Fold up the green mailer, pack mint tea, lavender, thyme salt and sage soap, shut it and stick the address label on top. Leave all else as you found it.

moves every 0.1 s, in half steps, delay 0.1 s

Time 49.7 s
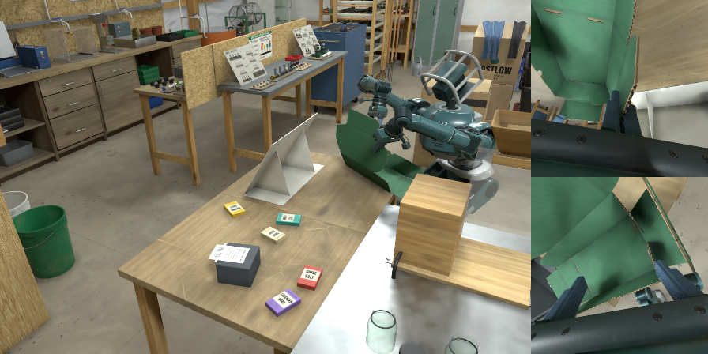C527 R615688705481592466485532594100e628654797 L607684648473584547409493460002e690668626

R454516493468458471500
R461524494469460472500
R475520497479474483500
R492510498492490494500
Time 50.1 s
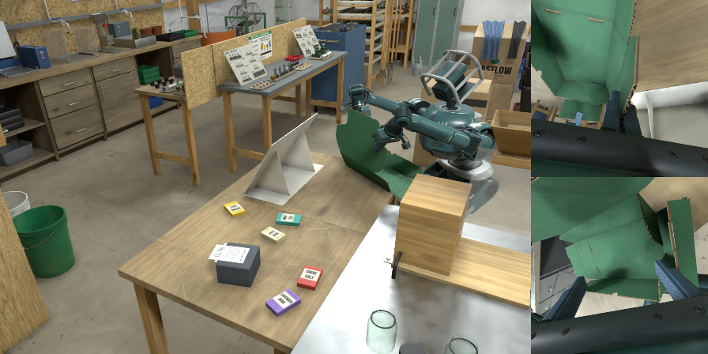C527 R606691704514582445469557576099e620670801 L607684648473584547409493460002e690668626

R501500498
hold
R499494502500500500462 L501508498
R496454518 L492506494
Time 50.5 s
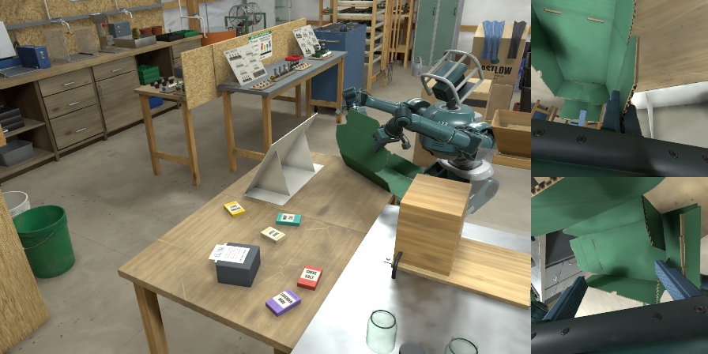C527 R605692704519579442467560572100e620673801 L607684648473584547409493460002e691668626

R488418539e513462509 L482504491
R476432564494496495500e512480530 L474502489
R464474583486492487500 L470500488
R451516596480492481500 L478502491
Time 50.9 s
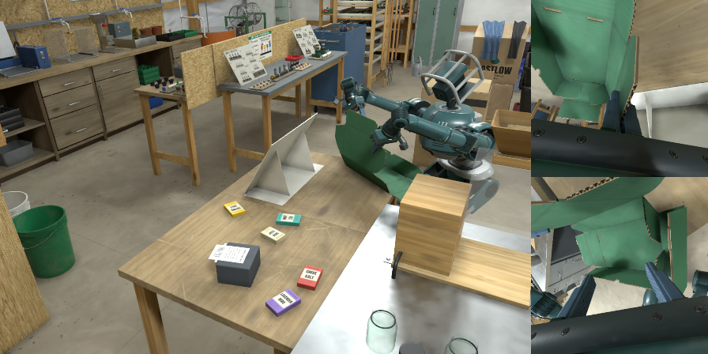C527 R601679714522577440467563570065e621670807 L603684646475584547408495460002e685667631

R448538597476492481500
R457570579472494484500 L502504501
R466596555471498486500 L509506504
R480612523475500488500e512574548 L516508508
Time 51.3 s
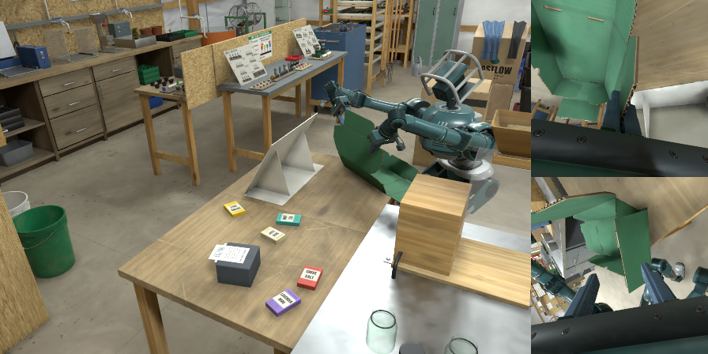C527 R593687730533564430472577558062e622681818 L601684645474584547408495460002e684667632

R491608496478500489500 L522510511
R508578461488500492500 L520512510
R521542439 L518514509
R528512429504500502500 L518516509
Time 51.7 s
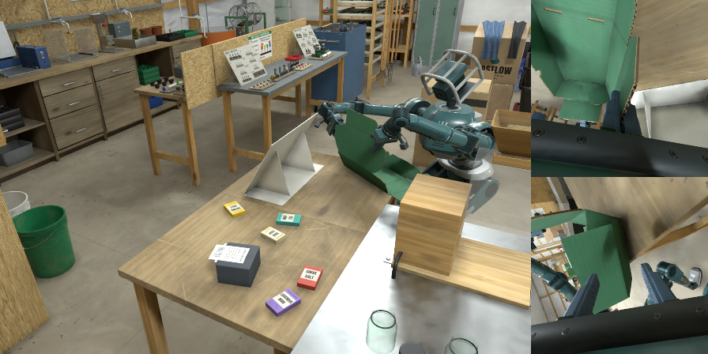C527 R591707730537550422479587545062e623695824 L604684647472584546409492459002e689667627

R531502433511500505500 L516518508
R528492438520500510500 L511518505
R525484443526500515500e486452455 L507520504
R522482451529500519500e491440455
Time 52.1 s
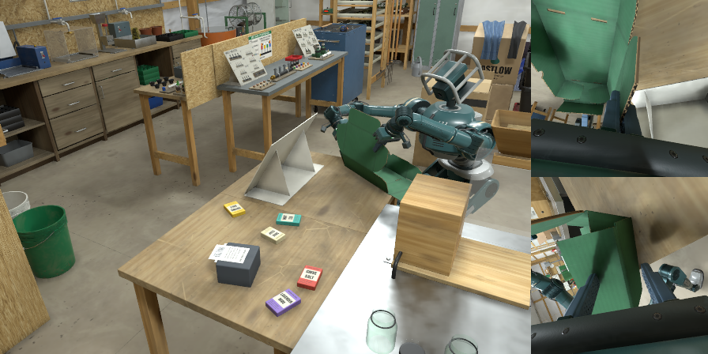C527 R597708717536556425476583551062e620693817 L607684648471584545409490459003e692668625

R522484455528502520500
R518488460527502522500
R513490464527502522500
R506494478517502515500
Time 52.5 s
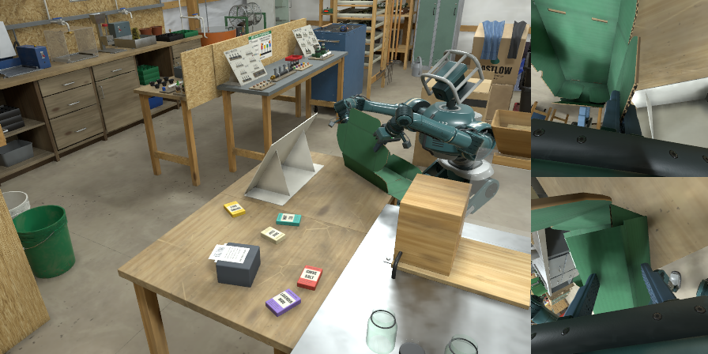C527 R602704706524576440464564567061e618679804 L607684648471584545409490460003e692668625

hold
R498502499502500501500
hold
R499502497500500500500
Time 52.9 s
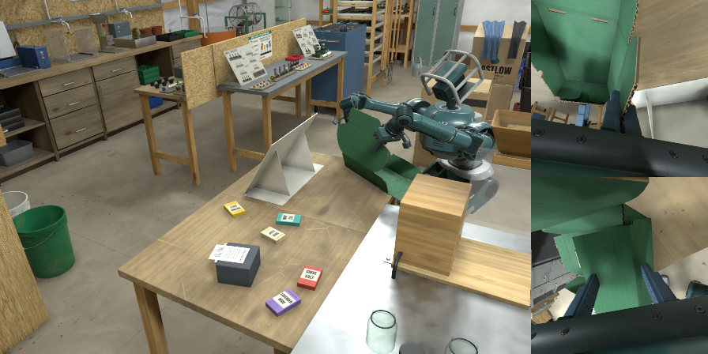C527 R603704705520581445461558571062e619677802 L607684648471584545409490460003e692668625

hold
R499502497502500501500
R503506490508504511500 L507520504
R505512485516508521500 L513520506
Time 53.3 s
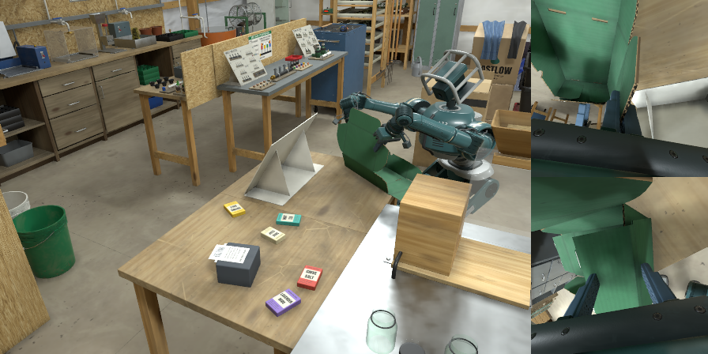C527 R603704705519581445461557572062e619677802 L607684648471584545409490460003e692668625

R503520484522508528500 L516522508
R500528487523506531500 L514522507
R494530490520506532500
R493530492519508534500
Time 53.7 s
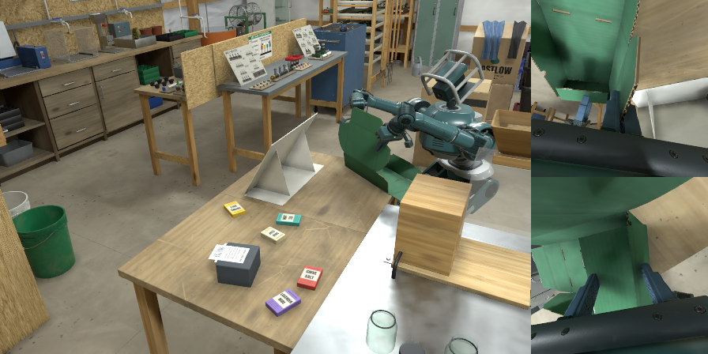C527 R603708702499590457455538581062e620671798 L609683649470584545409489459003e694668623

R491530496519510534500
R492528498517510533500
R491526500515510532500
R492524503514512531500
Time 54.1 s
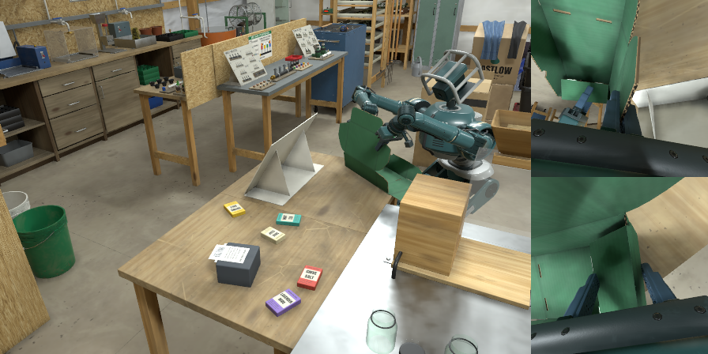C527 R602713701474592469454516587062e621666793 L609683649470584545409490459003e694668623

R494520504513512529500
R494516504510510525500e511476478
hold
hold
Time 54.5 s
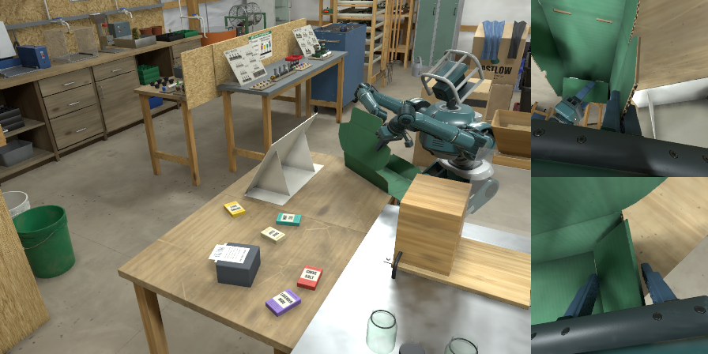C527 R601716702454586478459501591062e623661788 L609683649470584545409490459003e694668623

L504524502
hold
R496508503503500499460
R498510508503500499460
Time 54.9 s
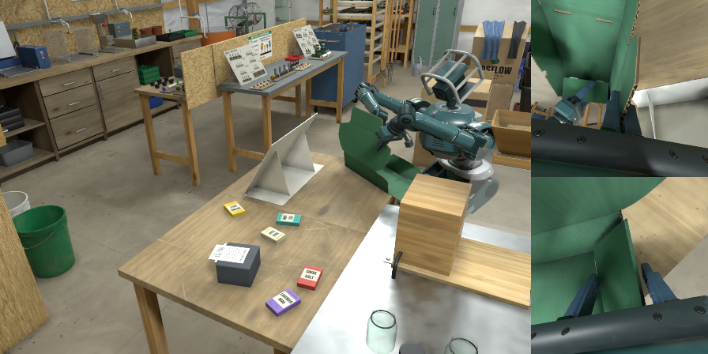C527 R601716702454586478459501591061e624660788 L609683649470584545409490459003e694668623

R496512518503500499460
R496516522503500499490
R496518527506502501490
R495522529509502500490
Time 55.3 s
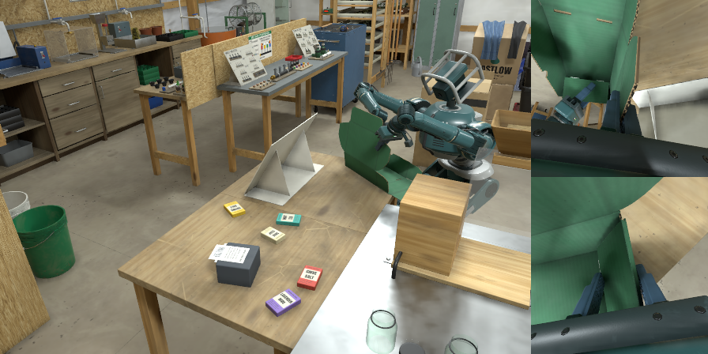C527 R601716703454585475458504591046e623660790 L609683650471584545409490460003e694668623

R493526532510502498490
R492526530510502498490
R491526527511502496490
R491526522512502497490
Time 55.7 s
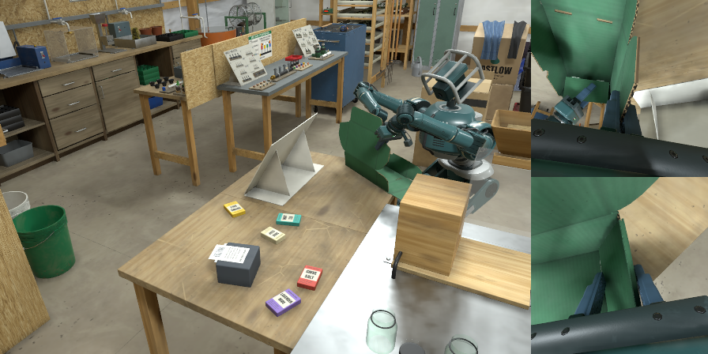C527 R602716705454585474458505590042e623661793 L609683651472584546409491460003e693667624

R492526521512504497490
R492526521512504497490
hold
hold
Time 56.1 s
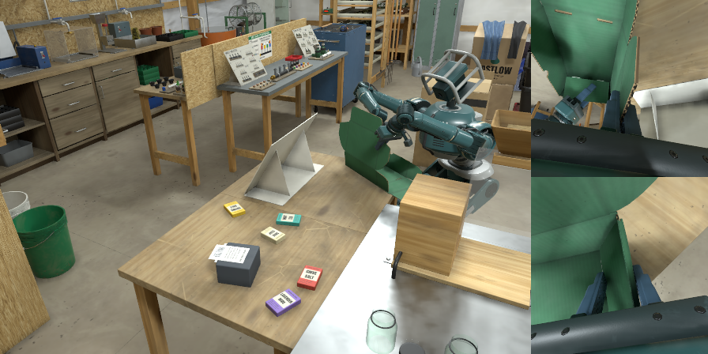C527 R602716705454585474458504590039e623661793 L609683651472584546409491460002e693667624

hold
R493526519511502496490
hold
R492524516511502496490
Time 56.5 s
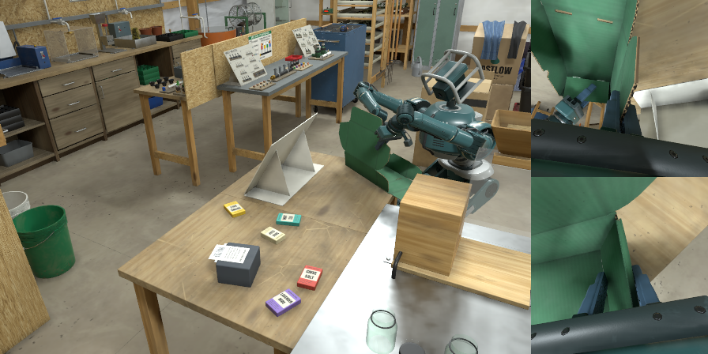C527 R601717705453585475458504591036e623661793 L609683651472584546409492460002e693667624

R492524516511502496490
R492524516511502496490
hold
hold
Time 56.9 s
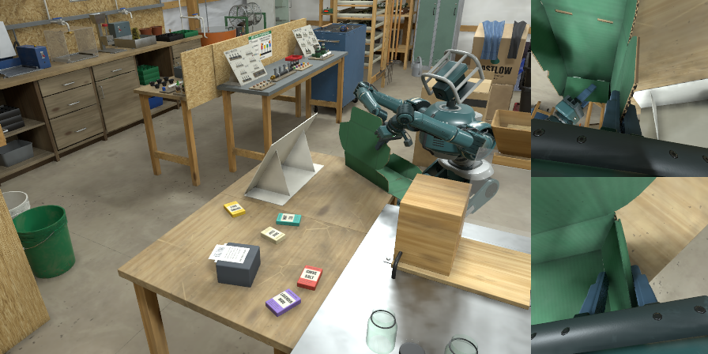C527 R601717706453585475458503591034e623661793 L609683651472584546409492460002e693668624

hold
R494524513508502497490
hold
R494522513509502495490
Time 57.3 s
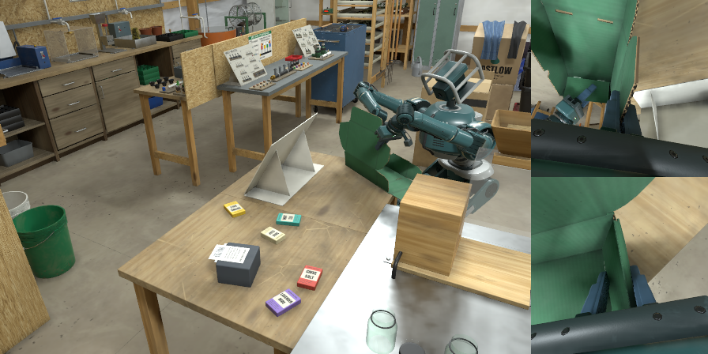C527 R601717706453585476458502591031e623661793 L609683651473584546408492460002e693668624

R495522511509502495490
R495522511506500496490
R495522511506500496490
R496522509506500496490
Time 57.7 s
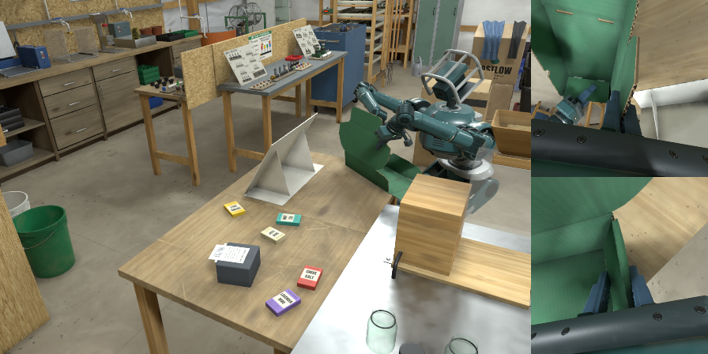C527 R601717706453585476458503591028e623661793 L610683651473584546408492461002e693668624

L500526487
hold
R496520507506502496490
R496520507
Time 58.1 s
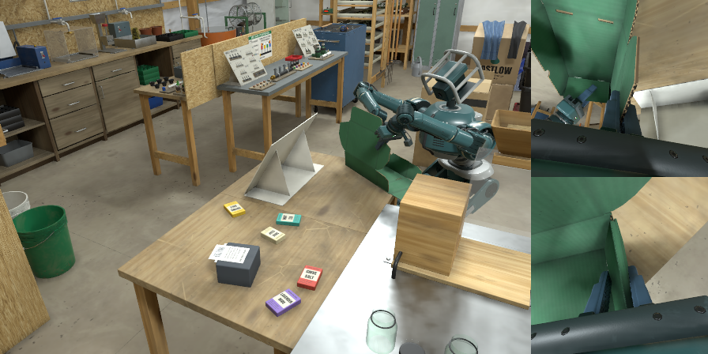C527 R601717707453585477459502591025e623661793 L610683651473584546408492461002e693668624

R497520505506500496490
R497518505506500496490
R497518505506500496490
hold
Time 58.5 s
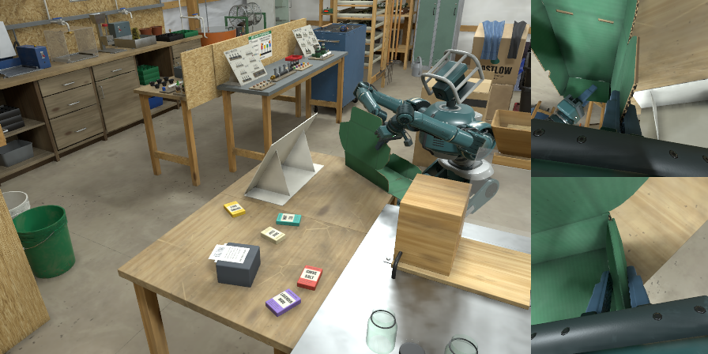C527 R601718707453585477459502591022e623661793 L610683651473584546408492461002e693668624

hold
R499516502506500496490
hold
R499514502504500497490
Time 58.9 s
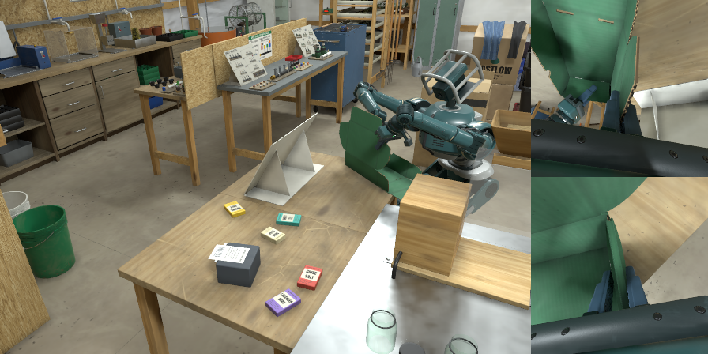C527 R601718707453586478459501591019e623661793 L610683651473584546408492461002e693668624

R499514502504498497490
R500514500504498497492
R499512497504500497493
R500512496504500497493
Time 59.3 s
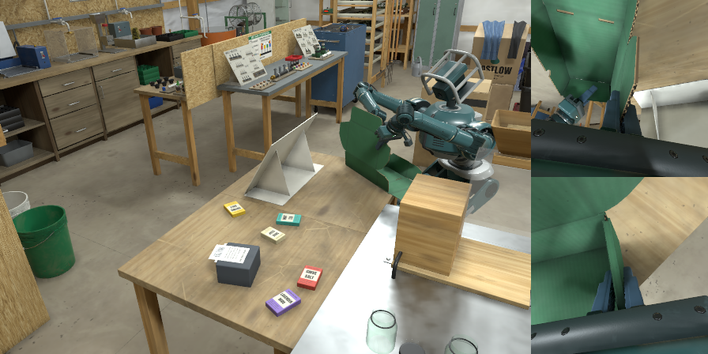C527 R601718708453586478459501591012e623661794 L610683651473584546408493461002e693668624

R501512494504498497494
R500510496502498496495
hold
hold
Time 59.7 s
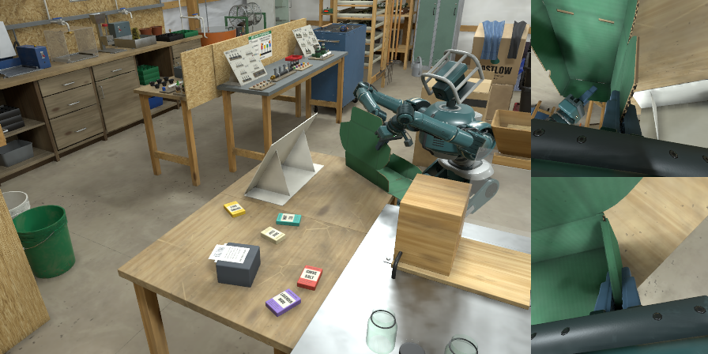C527 R600718708453586479459500591008e623661793 L610683650473584546408493460002e693668624

R502516496502500496509
R500522500504500497500
R499526502505502498500
R498528504507502499509
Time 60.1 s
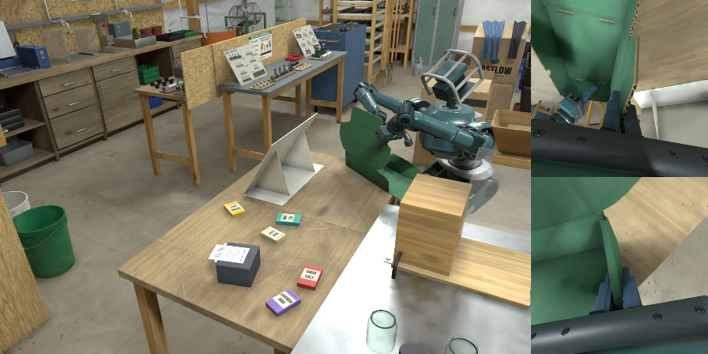C527 R601719708453586480460499591009e623661793 L610683651473584546408493460002e693668624

R497528505507502499500
R495528506506504501500
R494530508508504502500
R493534510508506502500
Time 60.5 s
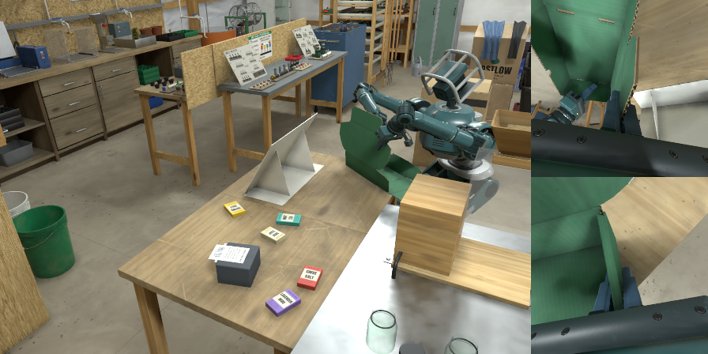C527 R601721708453586481460498592010e623661792 L610683651473584546408492460002e693668624

R493534510
hold
hold
hold
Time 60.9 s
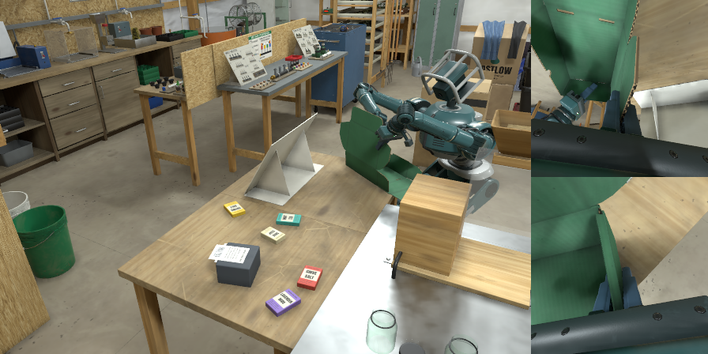C527 R601721709453586482461497592010e623662792 L610683651473584546408492460002e693668624

hold
hold
R494530508507504504492 L500508491500498496511
R494528508 L504484491
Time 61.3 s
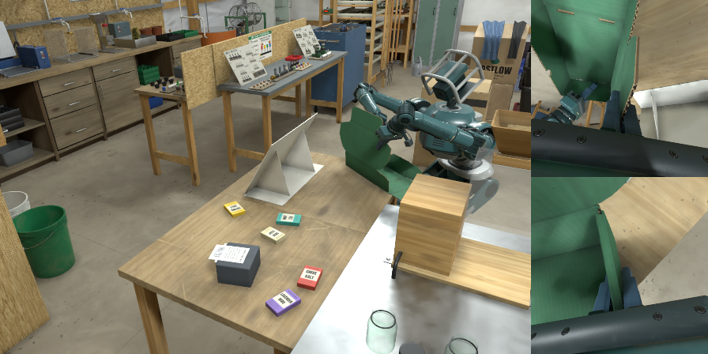C527 R601721709453586483461497592010e623662792 L610683651473584546408492460002e693668624

L519438469499500497500
R494528508505504503500 L529398454498506504500
L533422451491520513500
L533472460482538523500e523482494
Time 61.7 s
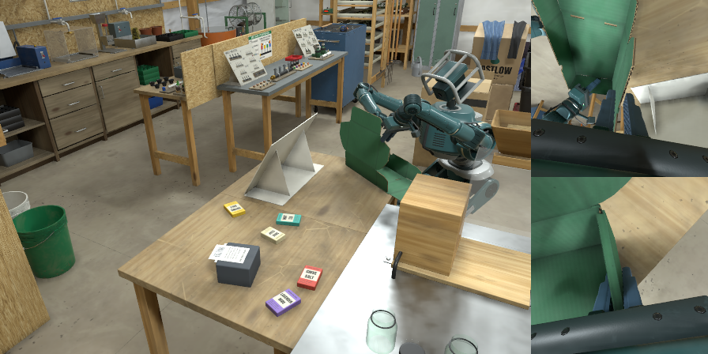C527 R601721709453586483461497592010e623661791 L614669643473585546408492462013e693662627

R494528508507502504497 L536502468476552531500
L538510476474560534500
R494528508509502504497 L543514485473562536500
L546518492473562536500
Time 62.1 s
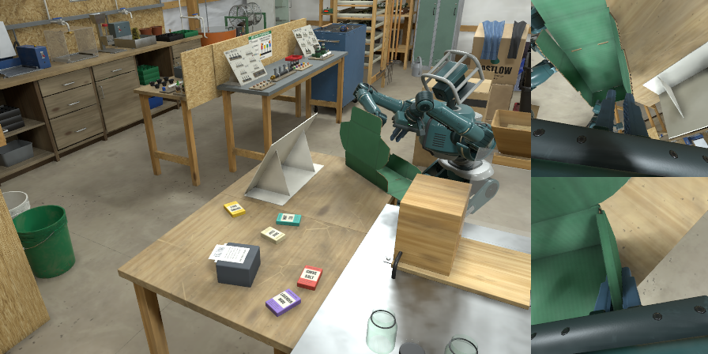C527 R601721709453587482461498592009e623662792 L624669637471586542407465508013e702663621

L549522495473560536500
L550524502473560536500
L551526509475562537500
L550528516475562537500
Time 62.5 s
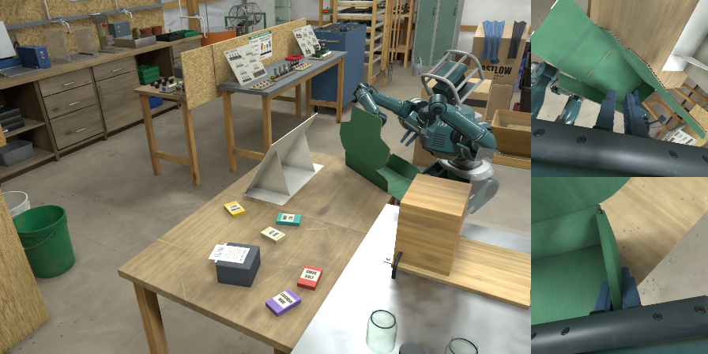C527 R601721709453587482461498592009e623662792 L633672638467585540428450548013e711668614

L548530521474562534500e553530477
L546530529474558534500e554526482
L545536549485540531500
L547542572497522525500
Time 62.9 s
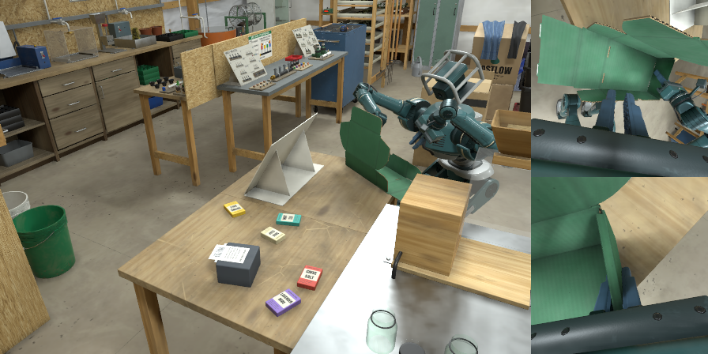C527 R601721709453587482461498592009e623662792 L644678643462583540470448580013e723675609

L544552602504510520500
L540560624506506519500
L526562629508504520500
L508562620509504518500
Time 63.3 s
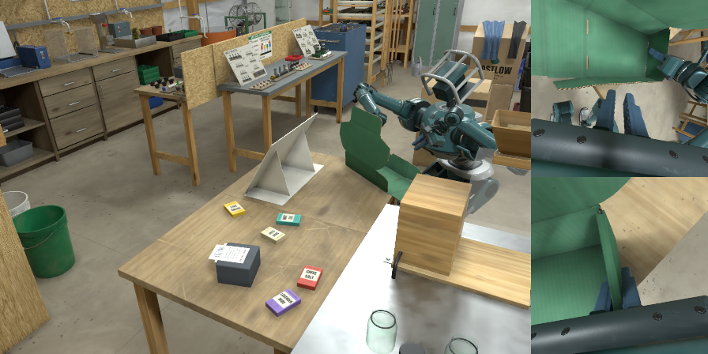C527 R601721709453587482461498592009e623662792 L653689665453576545485443581013e735683607

L482560609506504514500e471500499
L462560604505504512500e438490503
L448554602505502509500
L444550595505502507500
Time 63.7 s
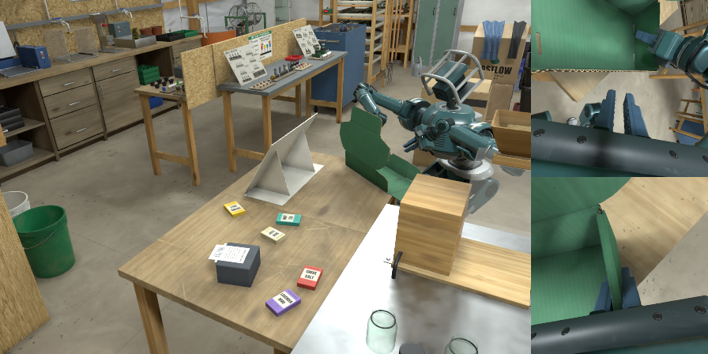C527 R601721709453587482461498592009e623662792 L650701687446569549494439579013e731684607

L443538575505502507500
L447528550504500506500
L454516522
R494532508 L461506503
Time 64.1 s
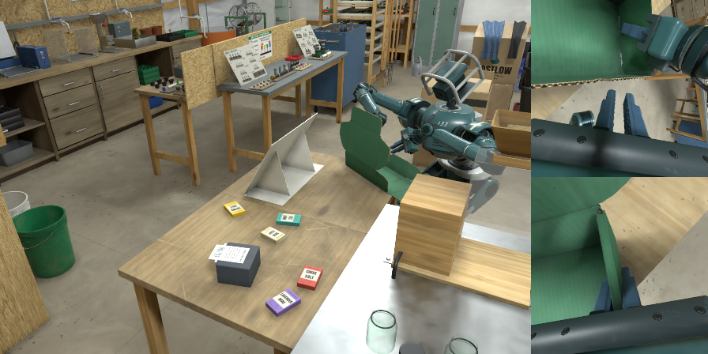C527 R601721709453587482461498592009e623662792 L639708701443565551498437578013e712683610

R494536508 L470502492
R494538508 L476502490
R494540508 L478502489
hold
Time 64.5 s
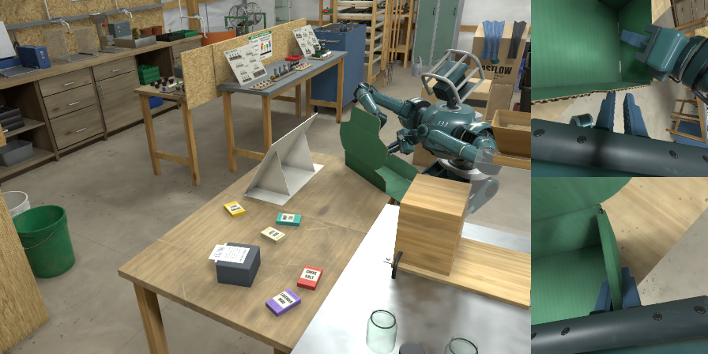C527 R601721709453586483463498593009e623662792 L635709701444565552498437577013e709684611

hold
hold
R495540506507498504509
hold
R495540506507498504509
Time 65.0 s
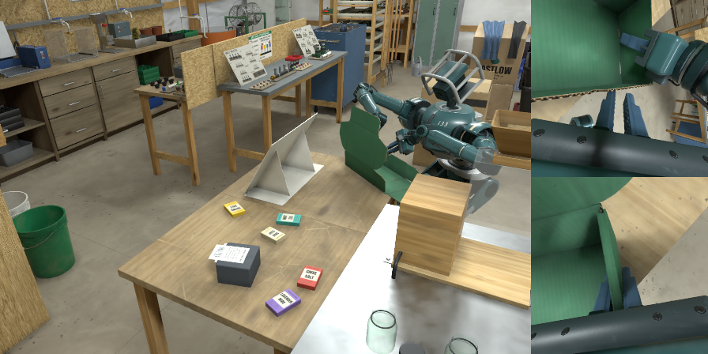C527 R601722709453587484463497593010e623662792 L634709700443565551498437577013e709684611

R495540506
hold
hold
hold
